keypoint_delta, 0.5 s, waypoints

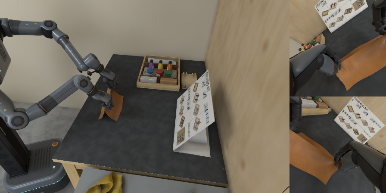R -217 772 824, -2 100 3, 100 2 0, 0, tips 17 43 121, 25 58 124, 6 56 124, -14 43 56. L -219 771 1012, -1 100 -3, -100 -1 0, 0, tips 18 -44 121, 25 -58 124, 6 -56 124, -14 -43 56. Base. Camera 1679, 1 64 77, 100 -1 0

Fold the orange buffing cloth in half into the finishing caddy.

R499466501499500500499500500t503522490i499486494m500488494r500500500 L498466500500499501500500501t502481491i499513495m500511495r500500500 B500500500
